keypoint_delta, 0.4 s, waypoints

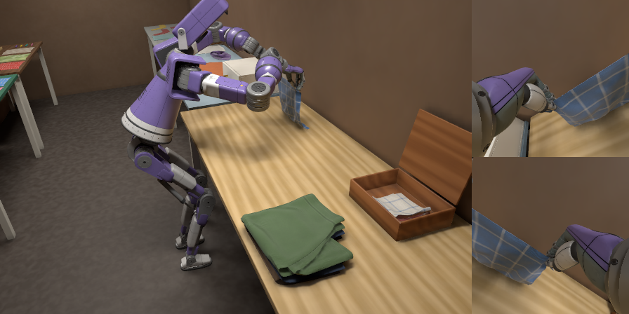R 261 590 1716, 21 97 8, 92 -22 33, 0, tips 14 43 123, 21 50 125, 5 48 126, -12 47 122. L 195 591 1928, 21 98 6, -93 22 -29, 0, tips 15 -41 125, 22 -50 126, 8 -49 126, -13 -47 122. Base. Camera 820, -3 49 87, 100 5 0

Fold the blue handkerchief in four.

R463529489488501495489503495t505530485i498480490m500489493r500500500 L463528488490502496490504497t504465482i497521490m497509495r500499500 B500500500
